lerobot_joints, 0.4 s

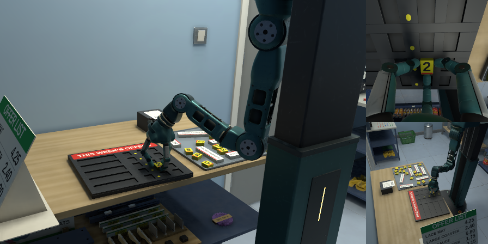R joints -29 -4 120 17 -79 155, 356 189 815, 3 1 -100, -56 -83 -2, 36, tips 0 -27 152, 23 13 152, -22 13 152. Torso joints 667. Base. Camera -674 781 1377, 79 -52 -32, -54 -84 5
{"j1.pos": -29.2, "j2.pos": -3.6, "j3.pos": 120.1, "j4.pos": 17.0, "j5.pos": -78.7, "j6.pos": 155.2, "grip.pos": 24, "thumb_x.pos": 0.0, "thumb_y.pos": -26.8, "thumb_z.pos": 151.8, "index_x.pos": 22.9, "index_y.pos": 13.2, "index_z.pos": 151.6, "middle_x.pos": -22.0, "middle_y.pos": 12.7, "middle_z.pos": 151.6, "t1.pos": 667.3, "forward.pos": 0.0, "left.pos": 0.0, "turn_left.pos": 0.0}

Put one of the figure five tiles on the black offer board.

{"j1.pos": -29.1, "j2.pos": -2.8, "j3.pos": 122.5, "j4.pos": 16.8, "j5.pos": -81.6, "j6.pos": 156.1, "grip.pos": 28, "thumb_x.pos": 0.0, "thumb_y.pos": -27.7, "thumb_z.pos": 152.3, "index_x.pos": 25.4, "index_y.pos": 14.1, "index_z.pos": 151.8, "middle_x.pos": -25.0, "middle_y.pos": 14.7, "middle_z.pos": 151.6, "t1.pos": 667.4, "forward.pos": 0.0, "left.pos": 0.0, "turn_left.pos": 0.0}
